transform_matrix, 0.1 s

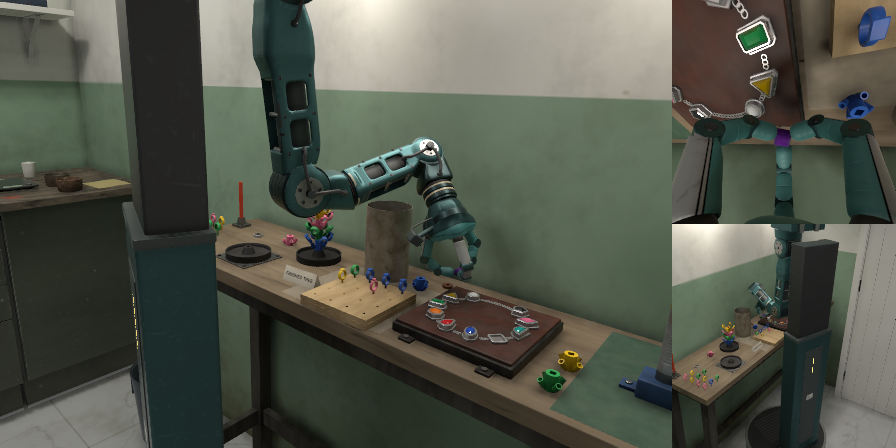R 409 -89 906, 28 -10 -96, 33 95 0, 18, tips 0 -18 136, 14 8 136, -15 9 136. Base. Camera -209 -783 1254, 43 86 -27, 90 -44 3
matrix: -0.904 0.325 0.277 0.409 0.310 0.946 -0.100 -0.089 -0.294 -0.005 -0.956 0.906; gripper: 0.018; thumb: 0.000 -0.018 0.136; index: 0.014 0.008 0.136; middle: -0.015 0.009 0.136
base: 0.000 0.000 0.000

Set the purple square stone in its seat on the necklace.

matrix: -0.684 0.619 0.385 0.408 0.614 0.774 -0.154 -0.110 -0.393 0.131 -0.910 0.911; gripper: 0.003; thumb: 0.000 -0.017 0.135; index: 0.012 0.007 0.135; middle: -0.013 0.007 0.135
